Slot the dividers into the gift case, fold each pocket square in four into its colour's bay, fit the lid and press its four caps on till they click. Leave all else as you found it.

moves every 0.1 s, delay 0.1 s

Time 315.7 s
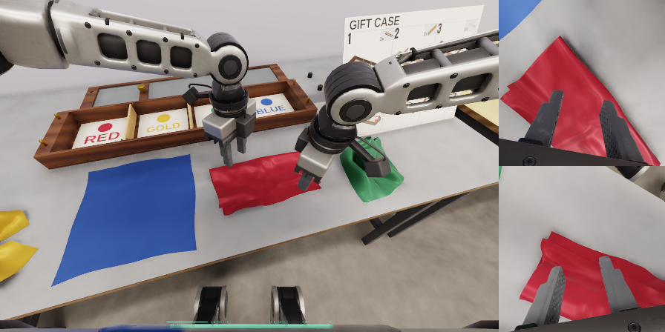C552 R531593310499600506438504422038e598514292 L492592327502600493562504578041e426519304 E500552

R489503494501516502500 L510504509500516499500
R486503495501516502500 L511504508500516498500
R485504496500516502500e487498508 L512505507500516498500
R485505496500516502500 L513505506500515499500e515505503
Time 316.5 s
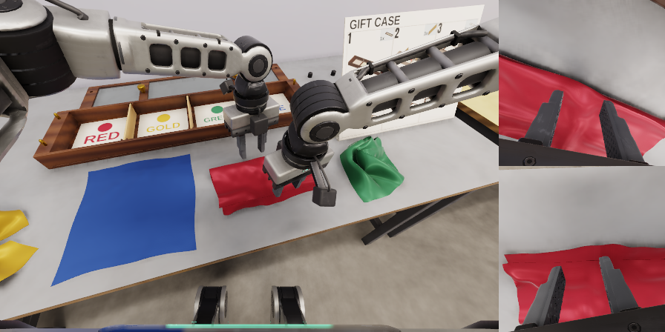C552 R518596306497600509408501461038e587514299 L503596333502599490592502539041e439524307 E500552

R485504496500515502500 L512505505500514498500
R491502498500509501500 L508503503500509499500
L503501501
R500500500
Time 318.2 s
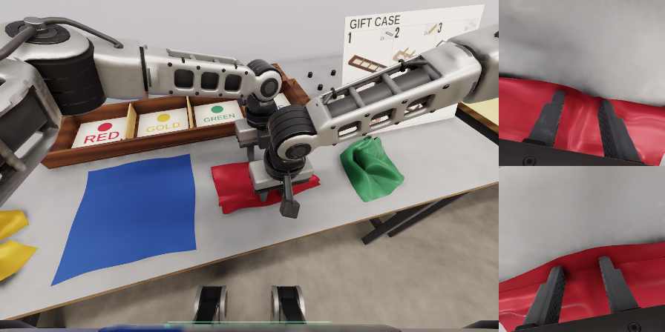C552 R514605307497599510403500474038e581520303 L507605332503599490596500526037e442531307 E500552

hold
R500502500500500500496 L499502500500500500494
hold
hold
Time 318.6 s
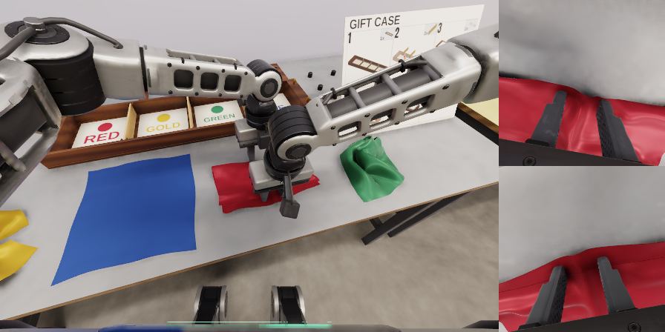C552 R514605307497599510403500474035e581520303 L507605332503599490596500526034e442531307 E500552

hold
R500502500500500500493 L500502500500500500494
hold
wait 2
R500502500500500500495 L500502500499500500494
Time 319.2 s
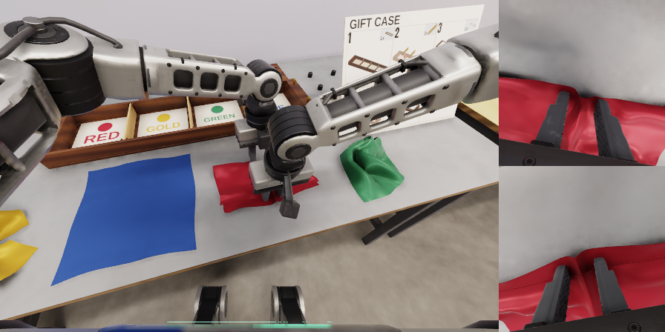C552 R514605307497599510403500474028e581520303 L507605332503600491596499526028e442531307 E500552

hold
hold
hold
R500502500500500500494 L500502500500500501494
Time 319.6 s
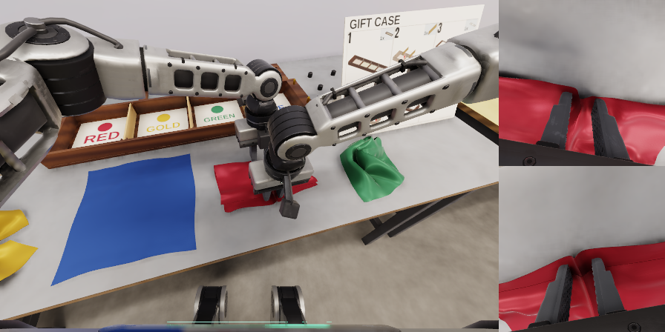C552 R513605307497599510403500474023e581520303 L507605332503599490596500526023e442531307 E500552

hold
hold
hold
R500502500500500500494 L499502499500500500494
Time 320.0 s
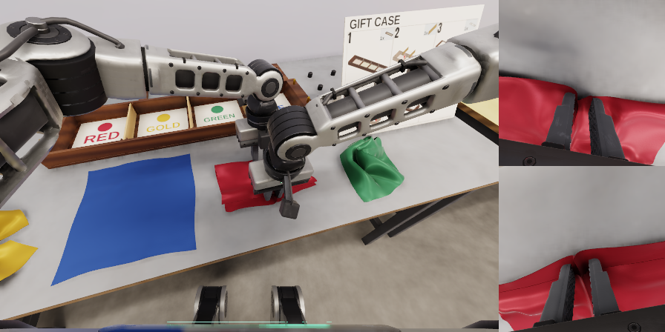C552 R513605307497599510403500474017e581520303 L507605332502599490596500526017e443531307 E500552

hold
L499502500
L499502500499500500500
R501502500500500500496 L499502500499500500496
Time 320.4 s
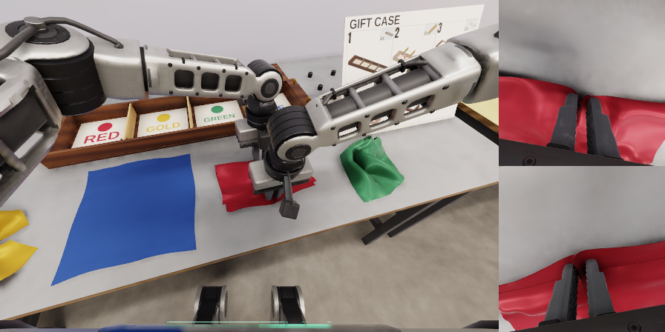C552 R513605307497599511403500474012e581520303 L507605332503599490597500526012e442531307 E500552

hold
hold
hold
R500502500499500500495 L499502500500500500495
hold
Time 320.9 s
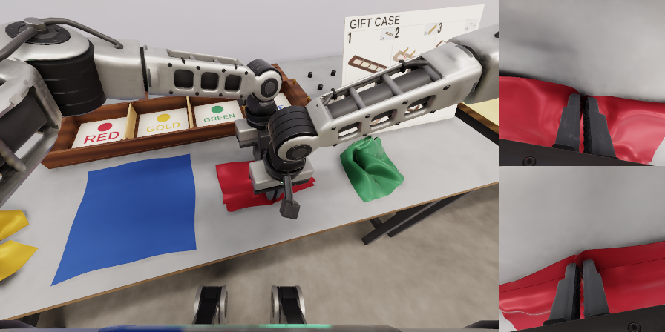C552 R514605307497599510403500474003e581520303 L507605332503599490597500526002e442531307 E500552

L500502500
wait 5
R500498500 L500498500
R500493500e501499499 L500494500e501493500
R500489500e502490498 L500490500
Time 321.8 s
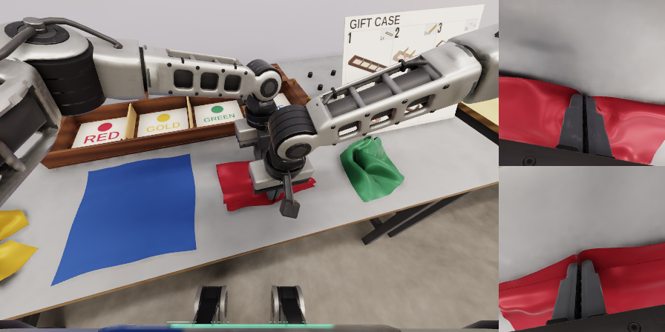C552 R513604307497599510403500474003e581520303 L507604331503599490597500526002e442530307 E500552

R501489499 L500489500
R500490500 L500490500
R500489500 L500489500
R500485502 L499484501
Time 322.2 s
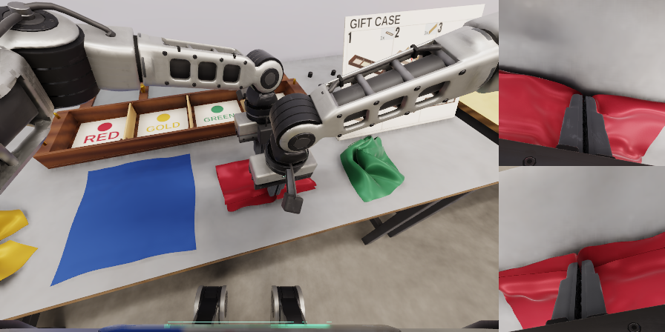C552 R513599307497599510403500474003e582516302 L507599331503599490597500526002e442527307 E500552

R499480503 L499480503
R499477504 L499478504
R499477504 L499478504
R499478504 L499478504e501487499
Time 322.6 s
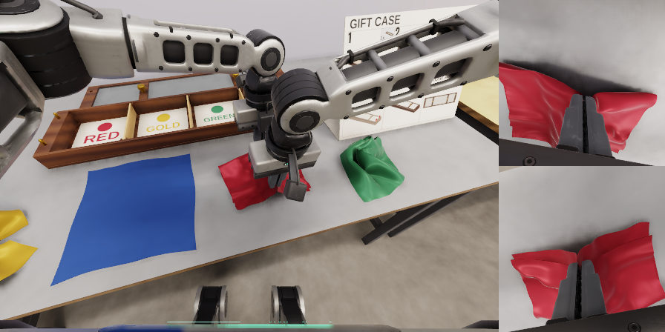C552 R513590308497599510403500474003e583511300 L506590333503599490597500526002e441523307 E500552

R499478503 L499477504
R499478503 L499477503
R499478504 L499478504
R499478504 L499478504
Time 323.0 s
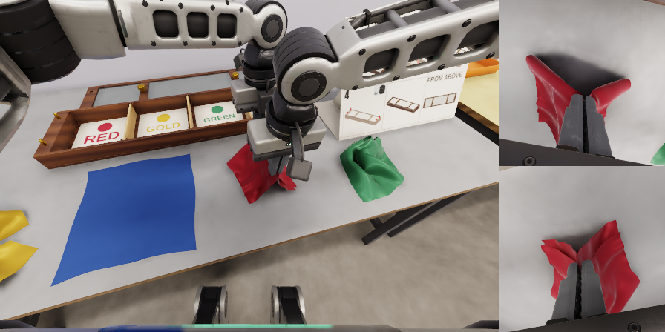C552 R513580310497599510403500474003e584507298 L506580334503599490597500526002e441518306 E500552

R499478504e500487495 L499478503
R499478504 L499478503
R499479503 L500479503
R500487502 L500487502
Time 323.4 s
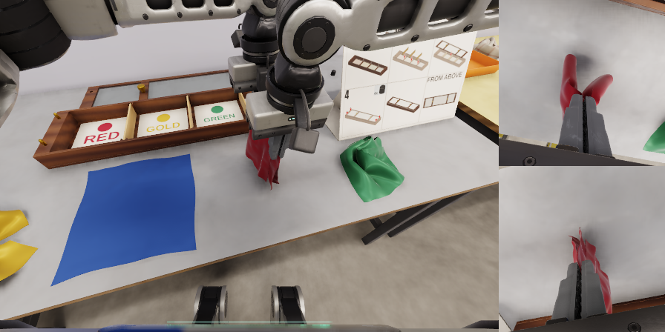C552 R512571311497599510403500474003e584502296 L506571336503599490597500526002e441514305 E500552

L500496501
hold
hold
hold
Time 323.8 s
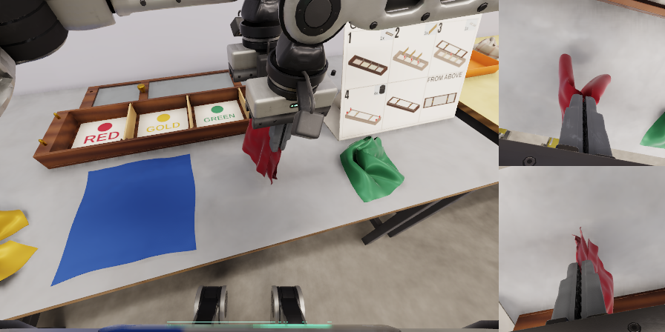C552 R512568312497599510403500474003e584502296 L506568336503599490597500526002e442513305 E500552

hold
L500501500
hold
hold
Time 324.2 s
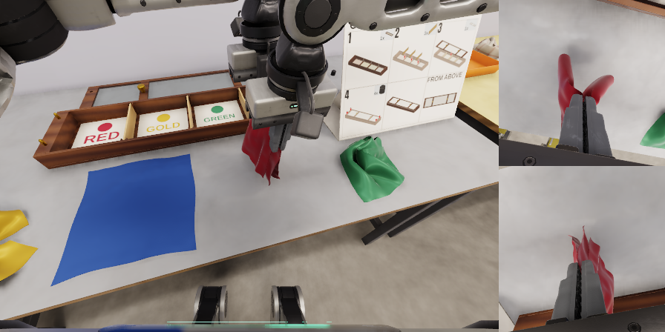C552 R512568312497599510403500474003e584502296 L506569336503599490597500526002e442513305 E500552

hold
hold
hold
R500489500 L500489500e502491498
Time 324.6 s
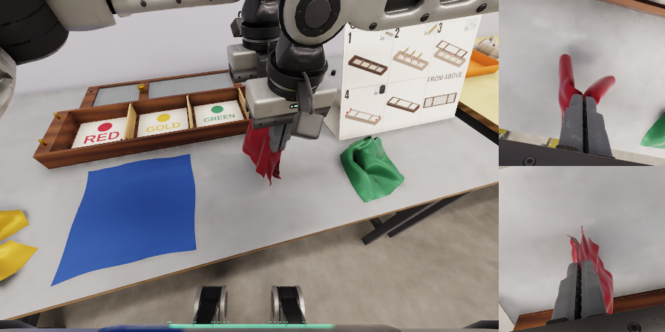C552 R512568312497599510403500474003e584502296 L506569336503599490597500526002e442513305 E500552

R500478500 L500478500
R500474499 L500473500
R500477500 L500476500
R500486500 L500486500
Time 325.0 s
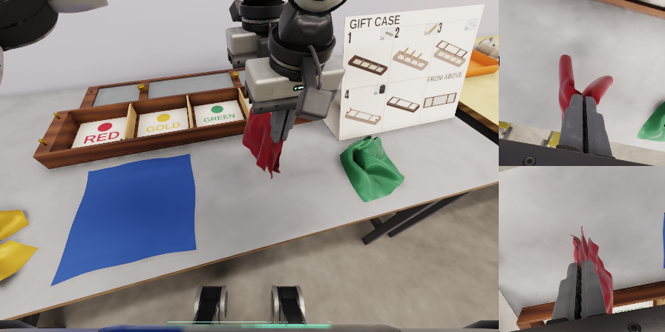C552 R512560311497599510403500474003e585498294 L506559336503599490597500526002e443508304 E500552

R500495500
hold
hold
L500500500
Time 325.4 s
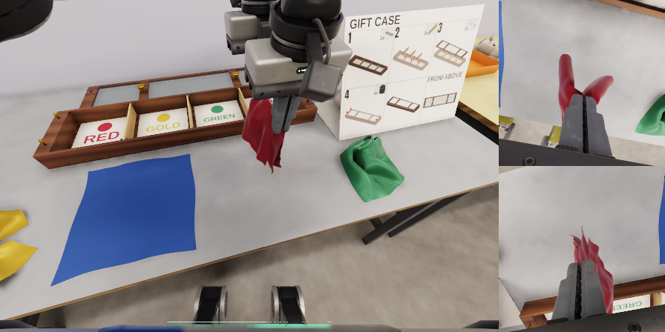C552 R512557312497599510403500474003e585498294 L506557336503599490597500526002e443508304 E500552

B502500507
B505500521
B508500539
L498500501 B511501552
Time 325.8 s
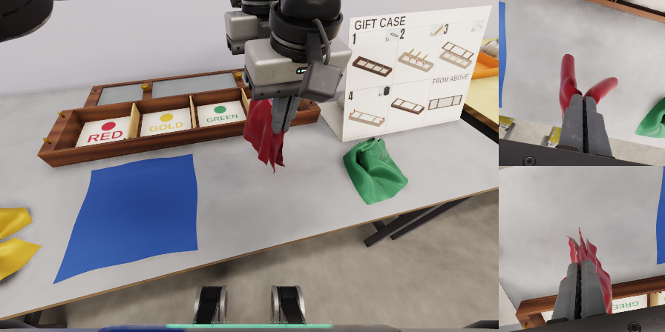C552 R512557312497599510403500474003e583498296 L506557336503599490597500526002e441508303 E500552

R499500500 B513501559
B513501558
R499500500 B511500550
B507500536
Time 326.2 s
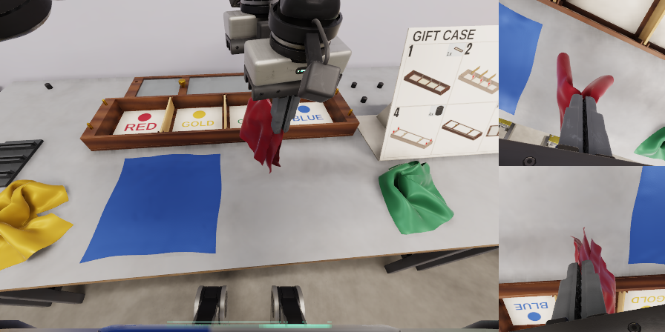C552 R512557312497599510403500474003e583498296 L505557336503599490597500526002e441508303 E500552

L501500499 B503500518
R501500499 B501500505
R502500499 L502500499500500501500 B500500501
B500500502
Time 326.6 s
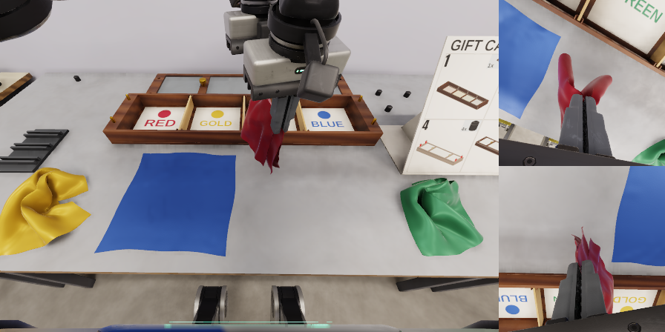C552 R512557311497599510403500474003e585498294 L506557336503599490597500526002e443508304 E500552

B501500504
B502500506
R500500501 B502500508
B502500510
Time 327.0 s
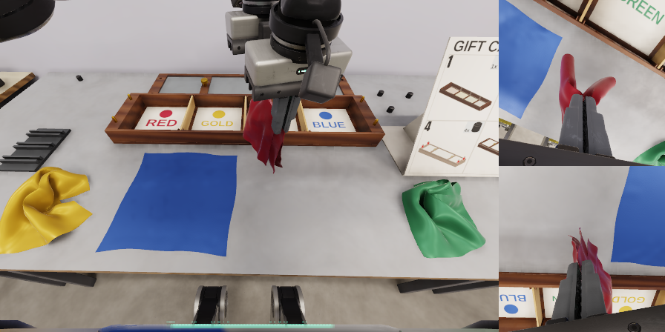C552 R512557311497599510403500474003e585498294 L506557336502599490597500526002e443508304 E500552

B502500511
B502500511
B503500512
B503500514
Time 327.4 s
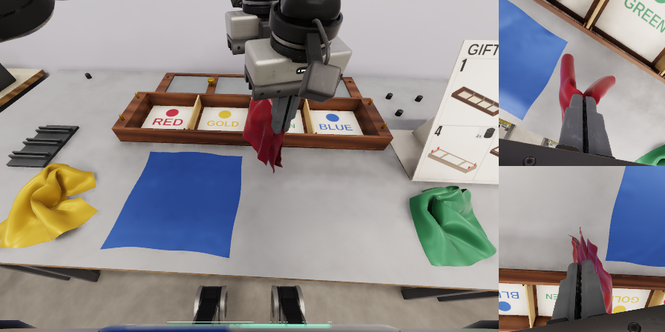C552 R512557312497599510403500474003e584498295 L506557336502599490597500526002e443508304 E500552

B503500515
B503500515
B503500515
B504500516
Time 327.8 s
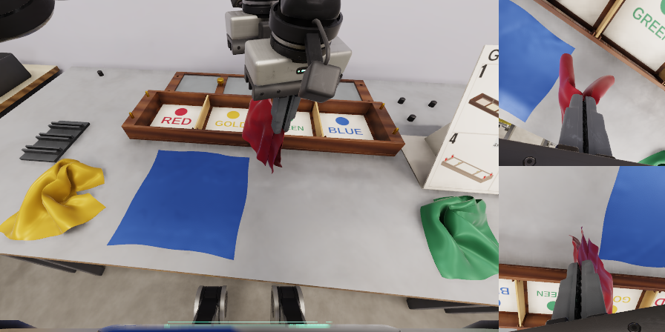C552 R512557312497599510403500474003e584498295 L506557336502599490597500526002e443508304 E500552

B504500517
B504500518
B503500518
B503500517
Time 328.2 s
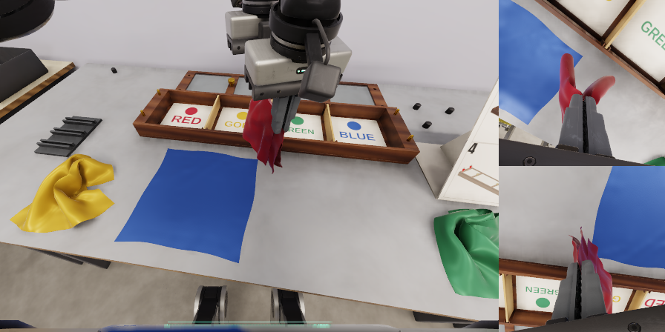C552 R512557312497599510403500474003e584498295 L506557336502599490597500526002e443508304 E500552

B504500517
B504500517
B504500517
B503500516
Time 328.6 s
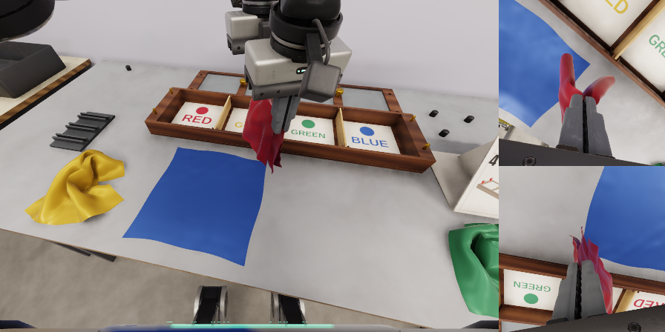C552 R512557312497599510403500474003e584498295 L506557336502599490597500526002e443508304 E500552

B503500515
B503500515
B503501514
B503501513
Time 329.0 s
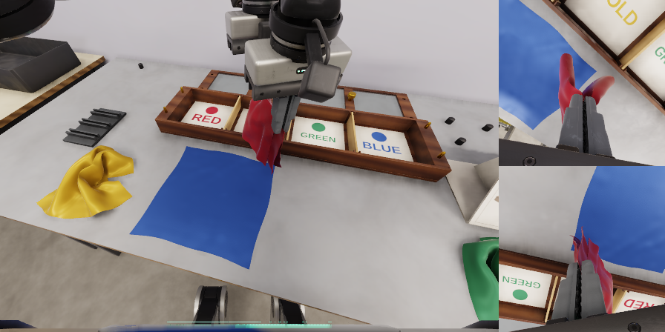C552 R512557312497599510403500474003e584498294 L506557336502599490597500526002e443508304 E500552

B503500512
B502499511
B502500509
B502500508
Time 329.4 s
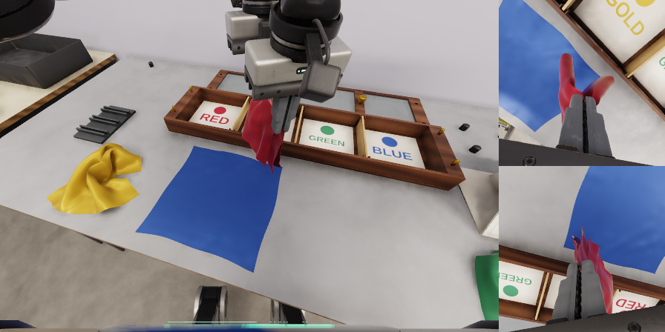C552 R512557312497599510403500474003e584498294 L506557336502599490597500526002e443508304 E500552

B501500507
B501500505
L500500500 B501500503
B501500502
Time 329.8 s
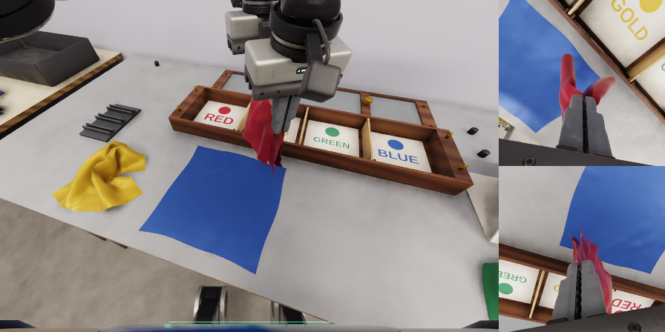C552 R512557312497599510403500474003e585498294 L506557336502599490597500526002e443508304 E500552

hold
hold
hold
hold
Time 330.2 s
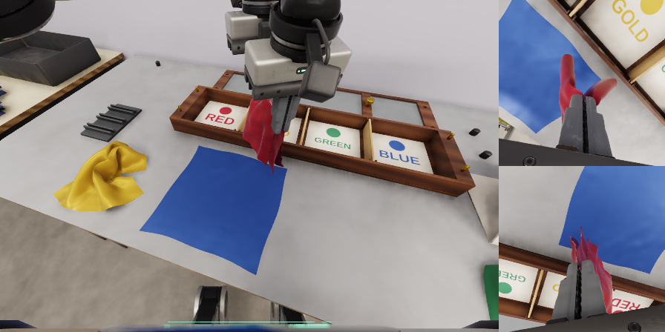C552 R512557312497599510403500474003e585498294 L506557336502599490597500526002e443508304 E500552

hold
hold
hold
hold
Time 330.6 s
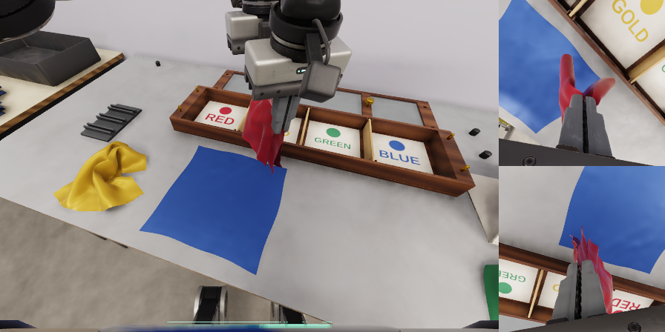C552 R512557312497599510403500474003e585498294 L506557336502599490597500526002e443508304 E500552

hold
hold
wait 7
R500500503501499500500 L499500502501499500500
R498502516504495499500 L493499515504495499500
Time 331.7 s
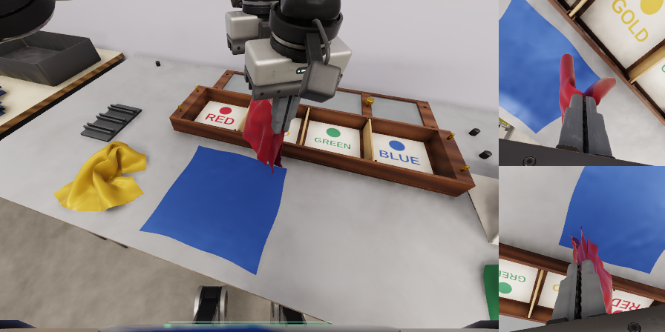C552 R512557312497599510403500474003e585498294 L506557336502599490596500526002e443508304 E500552

R496504531507490497500 L487498528507490497500
R494505539509488496500 L484498534508487496500
R495504540509487496500 L483498535509487496500
R495503539509487495500e487502506 L484498534509487495500e488499499
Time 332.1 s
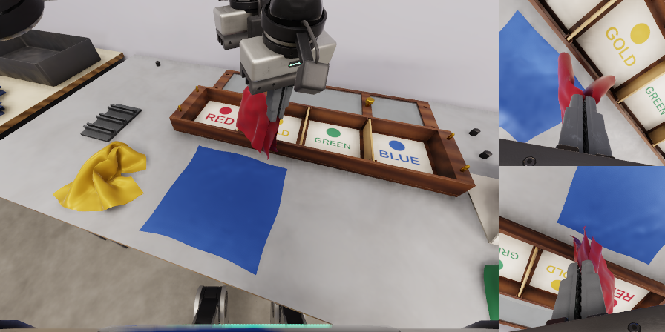C552 R510559325499598520409507460003e580500297 L500556348507600501591493540002e439508304 E500552

R495503540509487495500e485501506 L484499533509487495500e489499499
R494503540509487494500 L484499533509488494500e488502499
R495503540509487494500 L485500533509488494500e490504500
R494502541509487494500 L485500533508487494500e493504500
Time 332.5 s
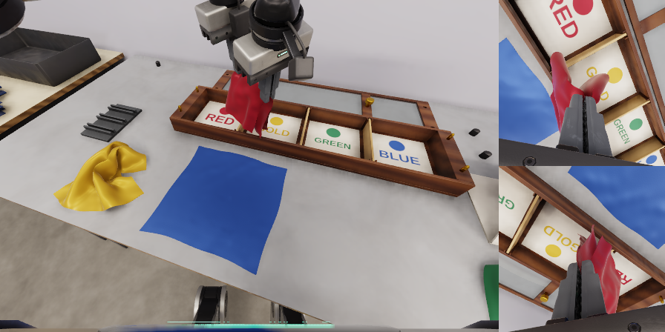C552 R508560343502595532419521445003e573502300 L493556363514598516581479555002e434509303 E500552

R494501541508488493500 L485500533508487493500
R494501541508488493500 L485501532508488492500
R493501541508488493500 L485502532508488492500
R493500541508488492500 L485502532508488492500
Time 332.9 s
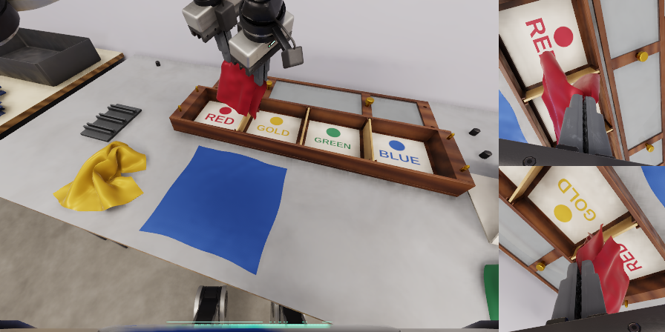C552 R505561361504590544434535434003e565505303 L486556377520593530566464566002e431512304 E500552

R493499541508488491500e475506505 L486502532508488492500
R493499541508488491500e474507504 L486502532507489491500
R493499542508489491500e471511504 L487503531507489491500
R492499542508489491500 L487504532508489491500
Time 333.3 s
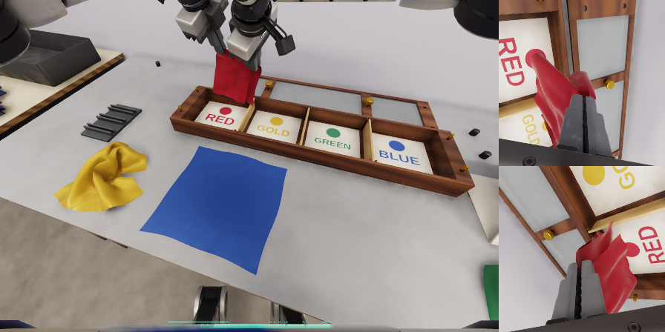C552 R502561379507584554452551428003e553509305 L480557392525586544548449572002e431517305 E500552

R491498540507489490500 L487503531507490490500
R493498533506491491500 L489503526506492491500
R494498527505494493500 L492503521505493493500
R495498524505495494500 L494502518504494494500
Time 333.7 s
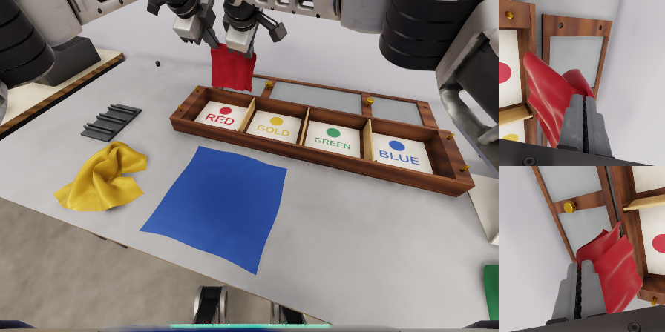C552 R499560395510577563470563428003e538517305 L475559404529578556530437572002e433522306 E500552

R496499518504495496500 L495501514503495496500
R498500509502497498500 L497501507
hold
hold
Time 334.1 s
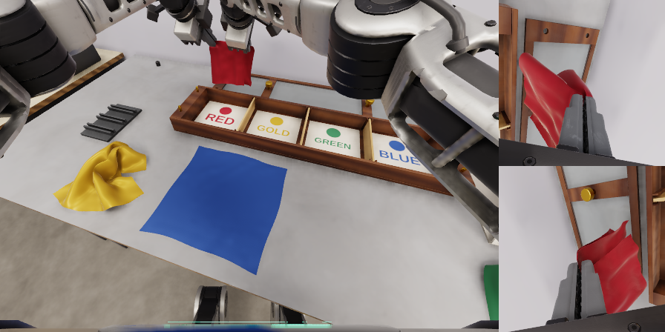C552 R497560401510574566478567429003e530522303 L473560409530574560523433571002e436524307 E500552

hold
hold
hold
hold
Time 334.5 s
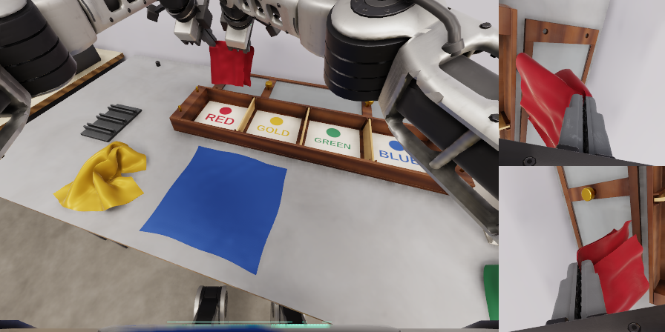C552 R497560401510574567477567429003e530522303 L473560409530574560523433571002e436524307 E500552

hold
E500496
E500480
E500460
